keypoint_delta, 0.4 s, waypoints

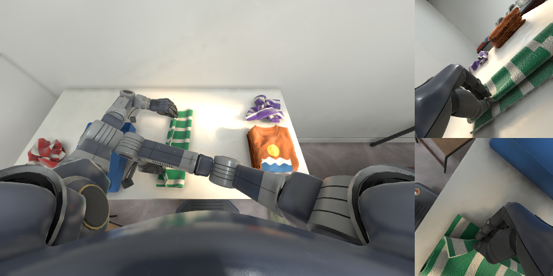R -209 617 158, 56 83 -4, -83 56 6, 0, tips 15 31 124, 21 47 125, 4 45 124, -13 47 122, -27 49 109. L -178 616 464, 54 84 8, -84 53 14, 0, tips 16 -40 125, 21 -54 126, 5 -50 127, -13 -47 122, -28 -49 109. Base. Head 0 62. Camera 645, 0 88 47, 100 0 0

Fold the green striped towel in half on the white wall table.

R497496500521486499478515502t500493501i501519501m500524502r499522500l499521500 L497497500478513504520487497t499515500i500485499m498484499r500479500l500480500 B500500500
